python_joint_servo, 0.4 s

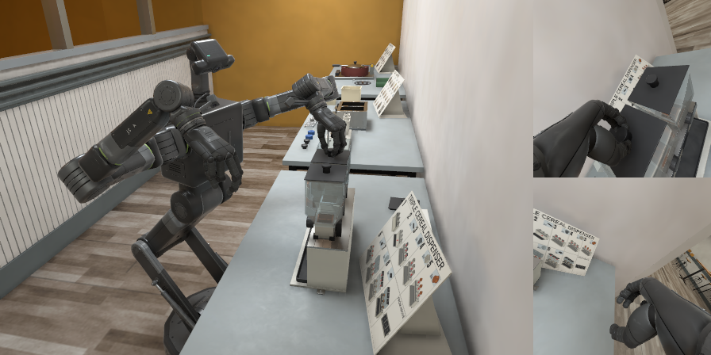R joints 111 75 -66 105 83 -94 30, 440 -400 454, 4 -1 -100, 100 -3 4, 36, tips 15 21 124, 24 73 125, 6 73 125, -10 40 66, -21 39 60. L joints 110 40 -81 116 74 -85 64, 466 96 379, 6 0 -100, -98 21 -6, 14, tips 15 -32 123, 24 -62 125, 6 -62 125, -10 -43 56, -22 -42 51. Torso joints 263. Base. Camera 1002 -1026 831, -53 75 -40, 83 56 -4
right.servo_j([1.933, 1.307, -1.159, 1.831, 1.455, -1.649, 0.518])
right.gripper.move(0.036)
right.move_thumb(0.015, 0.021, 0.124)
right.move_index(0.024, 0.073, 0.125)
right.move_middle(0.006, 0.073, 0.125)
right.move_ring(-0.010, 0.040, 0.066)
right.move_little(-0.021, 0.039, 0.060)
left.servo_j([1.928, 0.702, -1.415, 2.023, 1.286, -1.482, 1.124])
left.gripper.move(0.014)
left.move_thumb(0.015, -0.032, 0.123)
left.move_index(0.024, -0.062, 0.125)
left.move_middle(0.006, -0.062, 0.125)
left.move_ring(-0.010, -0.043, 0.056)
left.move_little(-0.022, -0.042, 0.051)
torso.move(0.263)
base.move(0.000, 0.000, 0.000)

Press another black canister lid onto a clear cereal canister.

right.servo_j([1.933, 1.308, -1.159, 1.831, 1.455, -1.647, 0.517])
right.move_ring(-0.010, 0.041, 0.065)
left.servo_j([1.933, 0.700, -1.412, 2.018, 1.291, -1.487, 1.122])
left.gripper.move(0.018)
left.move_thumb(0.015, -0.031, 0.123)
left.move_index(0.024, -0.064, 0.125)
left.move_middle(0.006, -0.064, 0.125)
left.move_ring(-0.011, -0.043, 0.055)
left.move_little(-0.021, -0.041, 0.052)
